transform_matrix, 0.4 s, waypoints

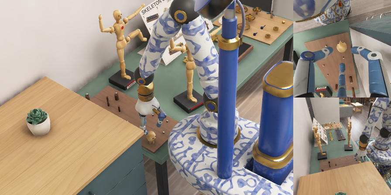R 344 78 850, -1 0 -100, 70 71 -1, 54, tips 0 -35 146, 30 17 146, -30 18 146. Base. Camera -543 1024 2121, 52 -55 -65, -77 -63 -8
matrix: -0.712 0.702 -0.012 0.344 0.702 0.712 0.002 0.078 0.010 -0.006 -1.000 0.850; gripper: 0.054; thumb: 0.000 -0.035 0.146; index: 0.030 0.017 0.146; middle: -0.030 0.018 0.146
base: 0.000 0.000 0.000

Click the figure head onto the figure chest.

matrix: -0.708 0.706 -0.003 0.345 0.706 0.708 0.004 0.077 0.005 0.001 -1.000 0.830; thumb: 0.000 -0.036 0.146
